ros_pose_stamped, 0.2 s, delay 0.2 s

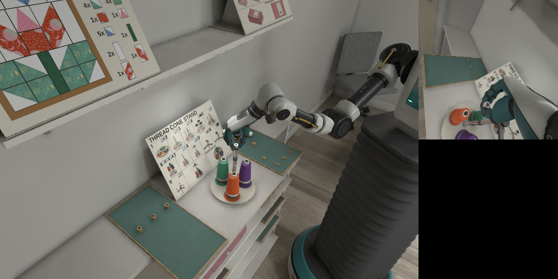R 649 -199 298, 0 0 -100, 95 -31 0, 11, tips 15 34 125, 23 58 125, 7 62 126, -10 40 61, -21 40 55. Base. Camera 1026 529 941, -28 -75 -61, -94 34 1
pose: {position: {x: 0.6493, y: -0.1987, z: 0.2984}, orientation: {x: 0.808, y: 0.589, z: 0.000, w: 0.001}}
gripper: {position: 0.0114}
thumb: {thumb_x: 0.0150, thumb_y: 0.0335, thumb_z: 0.1249}
index: {index_x: 0.0234, index_y: 0.0576, index_z: 0.1254}
middle: {middle_x: 0.0067, middle_y: 0.0623, middle_z: 0.1256}
ring: {ring_x: -0.0096, ring_y: 0.0404, ring_z: 0.0609}
little: {little_x: -0.0213, little_y: 0.0403, little_z: 0.0553}
base: {forward: 0.0000, left: 0.0000, turn_left: 0.000}

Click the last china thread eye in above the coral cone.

pose: {position: {x: 0.6495, y: -0.1991, z: 0.3010}, orientation: {x: 0.808, y: 0.589, z: 0.000, w: 0.001}}
gripper: {position: 0.0000}
thumb: {thumb_x: 0.0158, thumb_y: 0.0397, thumb_z: 0.1235}
index: {index_x: 0.0229, index_y: 0.0557, index_z: 0.1251}
middle: {middle_x: 0.0066, middle_y: 0.0580, middle_z: 0.1238}
ring: {ring_x: -0.0096, ring_y: 0.0411, ring_z: 0.0602}
little: {little_x: -0.0216, little_y: 0.0406, little_z: 0.0545}
base: {forward: 0.0001, left: 0.0002, turn_left: 0.000}
